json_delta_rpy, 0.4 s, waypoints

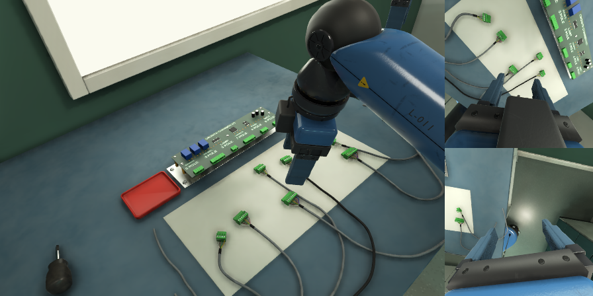R 645 -104 175, 1 0 -100, 52 -86 0, 94. L 483 288 101, 20 5 -98, 83 -54 14, 61. Camera 206 530 459, 69 -29 -67, -46 -88 -9

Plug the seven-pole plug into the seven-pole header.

{"left": {"position": {"x": -5.4, "y": 0.3, "z": -31.3}, "rotation": {"roll": 10.8, "pitch": -1.3, "yaw": -29.9}}}
